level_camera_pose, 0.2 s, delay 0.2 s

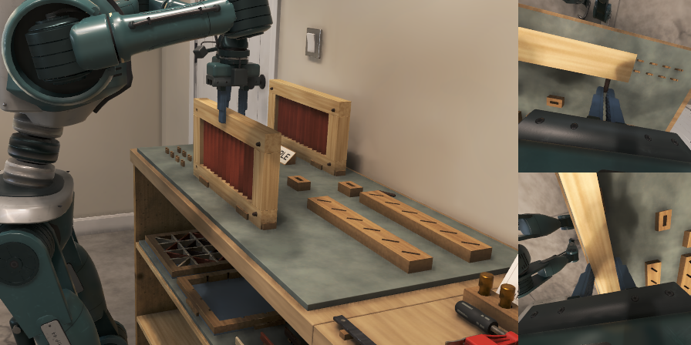R -50 280 1428, 0 100 -1, 91 0 42, 35. L -80 291 1617, -8 100 -4, -40 1 91, 7. Base. Camera 484, 1 27 96, 100 -4 0
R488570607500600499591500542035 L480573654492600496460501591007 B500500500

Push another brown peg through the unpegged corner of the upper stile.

R488570607500600499591500541000 L476573653493600497460500592000
